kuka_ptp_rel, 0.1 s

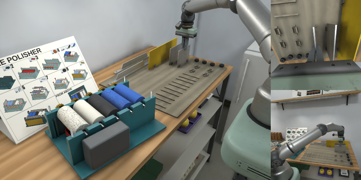R joints 51 66 30 49 -29 70 -117, 582 -448 933, 0 0 -100, 100 0 0, 4. Torso joints 574. Base. Camera 38 723 1408, 52 -68 -52, -79 -61 0

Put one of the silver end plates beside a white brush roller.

PTP_REL {A1 0.02, A2 -0.48, A3 0.07, A4 -0.02, A5 0.14, A6 0.47, A7 -0.05}
GRIP(0.0)
